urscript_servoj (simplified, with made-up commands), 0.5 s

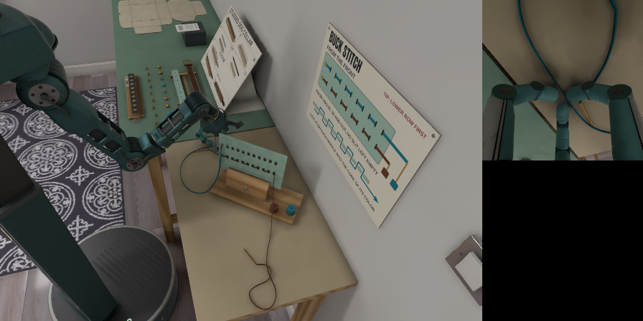R joints 28 20 107 15 -89 161, 483 -186 3, 0 0 -100, -100 8 0, 16, tips 0 -16 136, 14 8 137, -15 8 136. Torso joints 579. Base. Camera -194 -753 889, 56 37 -74, 59 -81 4
servoj([0.4966, 0.3431, 1.8745, 0.2613, -1.5595, 2.8136])
rq_move(227)
set_thumb([0.000, -0.016, 0.136])
set_index([0.014, 0.008, 0.137])
set_middle([-0.015, 0.008, 0.136])
set_torso([0.579])
set_base([0.000, 0.000, 0.0000])

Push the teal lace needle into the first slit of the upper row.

servoj([0.4967, 0.3344, 1.8619, 0.2616, -1.5380, 2.8083])
rq_move(241)
set_thumb([0.000, -0.011, 0.136])
set_index([0.010, 0.006, 0.136])
set_middle([-0.011, 0.006, 0.136])
set_base([0.000, 0.000, 0.0002])
